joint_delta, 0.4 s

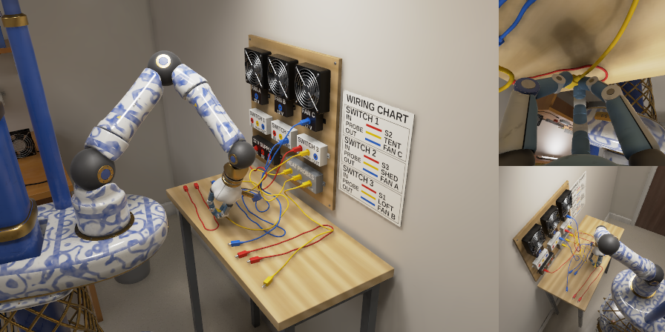R joints -37 48 -57 121 58 73 84, 383 34 45, -25 38 -89, -79 -61 -4, 6, tips 0 -23 146, 3 0 147, -6 0 149. Torso joints 508. Base. Camera 179 -1123 771, 23 87 -44, 96 -28 -4

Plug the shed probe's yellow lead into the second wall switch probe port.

R450435446552426501455528t500527486i465482467m539482464 B500500500
